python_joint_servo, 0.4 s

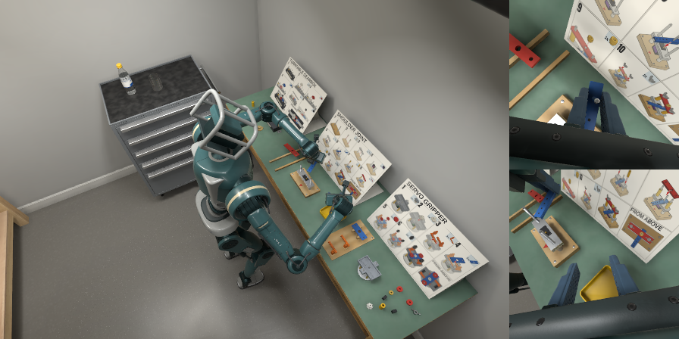R joints 19 46 -2 110 -98 84 -35, 468 -255 145, 35 62 -70, 87 -50 -1, 45. L joints 88 3 -96 82 -116 94 112, 517 -13 118, 39 24 -89, 54 -84 0, 19. Torso joints 422. Base. Camera -142 -837 1427, 21 56 -80, 90 -43 -6
right.servo_j([0.334, 0.804, -0.041, 1.919, -1.707, 1.474, -0.606])
right.gripper.move(0.045)
left.servo_j([1.542, 0.053, -1.676, 1.435, -2.031, 1.639, 1.959])
left.gripper.move(0.019)
torso.move(0.422)
base.move(0.000, 0.000, 0.000)

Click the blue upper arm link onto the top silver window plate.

left.servo_j([1.535, 0.077, -1.711, 1.819, -2.089, 1.589, 1.890])
left.gripper.move(0.000)
